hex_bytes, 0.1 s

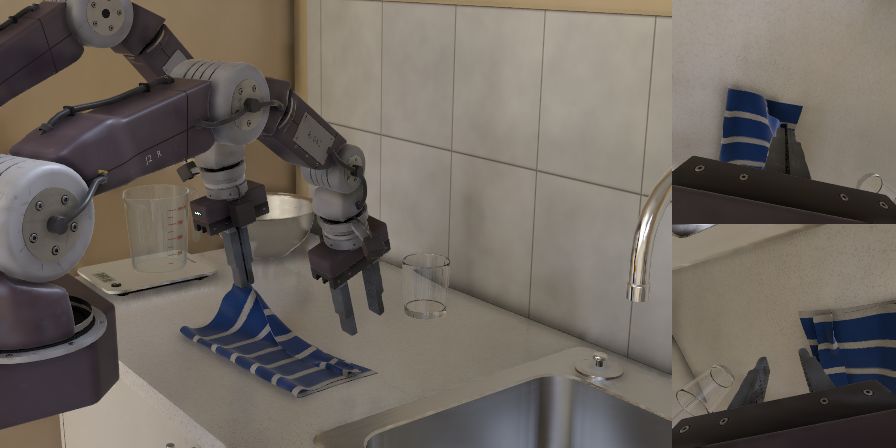R 38 504 1337, 16 93 34, -72 34 -60, 45. L -147 487 1462, 14 98 11, 76 -17 62, 2. Camera 575, 0 26 96, 100 0 0

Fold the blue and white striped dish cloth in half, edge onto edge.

82D88480C78E804811A89800800800800800800FFF
